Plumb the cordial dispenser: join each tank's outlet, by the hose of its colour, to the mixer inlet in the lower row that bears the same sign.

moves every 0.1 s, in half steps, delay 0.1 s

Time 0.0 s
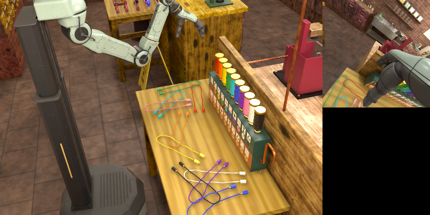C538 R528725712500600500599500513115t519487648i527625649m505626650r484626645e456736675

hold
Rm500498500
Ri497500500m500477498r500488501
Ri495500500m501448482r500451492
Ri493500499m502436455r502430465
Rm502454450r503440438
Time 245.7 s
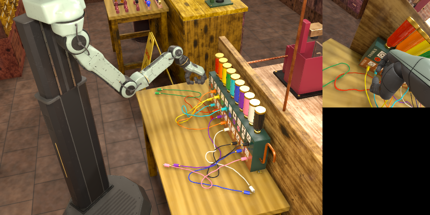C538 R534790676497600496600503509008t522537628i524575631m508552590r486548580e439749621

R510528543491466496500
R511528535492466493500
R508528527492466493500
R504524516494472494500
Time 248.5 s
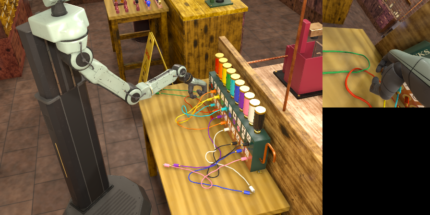C538 R540824689508598485587500549008t522537628i524575631m508552590r486548580e443765625

R504538503
R499526498
R499516498
hold
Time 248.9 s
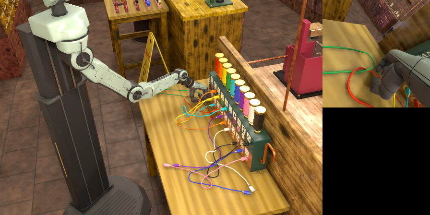C538 R541832690509598485587500549007t522537628i524575630m508552590r486548580e446762627

R497508499i499501501
Rt500501500i500500501
Rt500504500i500497501
hold
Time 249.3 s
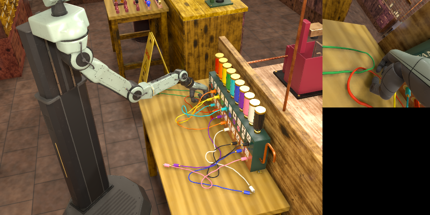C538 R542832690509598485587500549007t523538628i524574630m508552590r486548580e446762627

Rt500504500i500496501
R497508499i500496501
Rt499502500i500496501
Rt499503500i500496501
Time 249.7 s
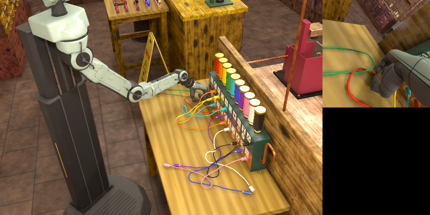C538 R542832690509598485587499549000t523542629i524570630m508552590r486548580e446762627

Rt500503500i500496501
Rt500504500i500496501
Rt500504500i500496501
Rt500504500i500496501
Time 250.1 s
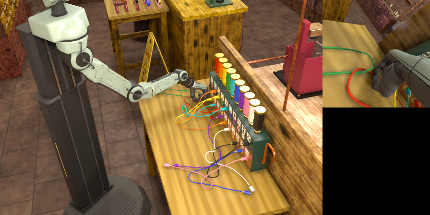C538 R542832690509599485587499549000t522546629i525565630m508552590r486548580e446762627

R495508496t500504500i500496500
Rt500504500
Rt500500499i500499500
Rt501507496i501493497m500500498r500500498
Rt503515491i503486492m500500496r500500496
R498508497t504522486i505480487
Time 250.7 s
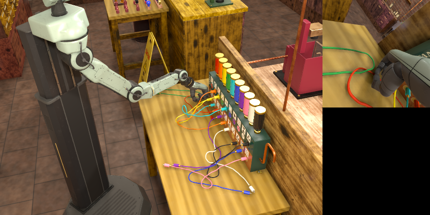C538 R542832690509599485587499549000t522547629i525564630m508552589r486549580e446762627

Rm500500496r500500496
Rm500500496r500500497
Rm500500496r500500497
Rm500500496r500501497
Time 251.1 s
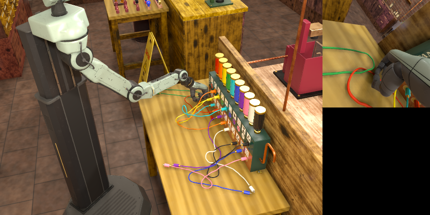C538 R542832690509599485587500549000t522547629i525564631m508553584r486549574e446762627

Rm500500496r500501497
Rm500500496r500501497
R495508496m500500497r500501497
R487492501m500501497r500501497
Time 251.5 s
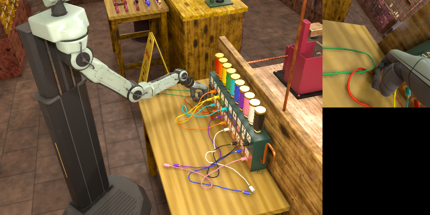C538 R542832690509599485587500549000t522547629i525564631m508553579r486550571e446762627

R477474508r500501498
R467466535t504523485r500501498
R459470562i505480486r500501499
R456476584
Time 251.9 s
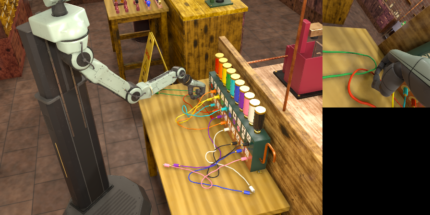C538 R537827693509599485587500549000t522547630i525564631m508554576r486551568e443764628

R453478593500498500500
R453464577501494502500t503521486i504481487
R459442553504490503500
R470426519510486506500t503519488i504483489m500501499
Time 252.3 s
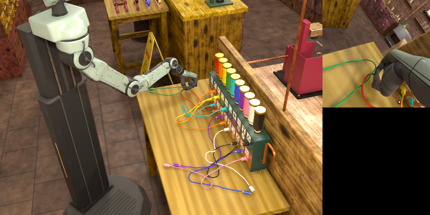C538 R527821712509598485586500551000t522547630i525564631m508554576r486552567e440760637

R480420493512482509500
R480428477513476511500t503521486i504481487
R471444468514470513500t504523485i505479486
R460470465510464510500i505479485
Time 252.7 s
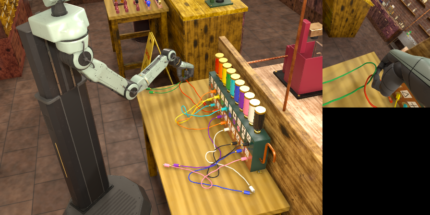C538 R521805713505600494578499563000t522547630i525564631m508555575r486552567e439763633

R457492469506462506500
R455518473503462505500t504524484
R455544473500462504500
R453566474499462503500
